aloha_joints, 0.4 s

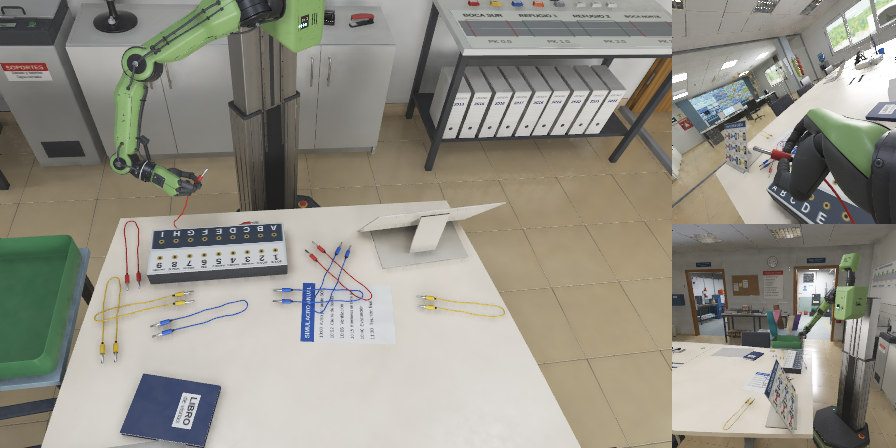R joints -46 56 56 77 103, 180 -449 275, 25 86 -44, 97 -20 15, 1, tips 18 35 106, 19 57 108, 6 45 63, -10 43 56. Torso joints 911. Base. Camera 1166 -874 1358, -43 46 -77, 65 75 8
[-0.807, 0.979, 0.980, 1.346, 1.794, 0.01, 0.018, 0.035, 0.106, 0.019, 0.057, 0.108, 0.006, 0.045, 0.063, -0.010, 0.043, 0.056, 0.911, 0.000, 0.000, 0.000]

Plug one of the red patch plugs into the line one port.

[-0.756, 1.199, 0.921, 1.678, 2.042, 0.00, 0.021, 0.055, 0.094, 0.023, 0.038, 0.095, 0.006, 0.045, 0.063, -0.010, 0.043, 0.057, 0.911, 0.000, 0.000, 0.000]
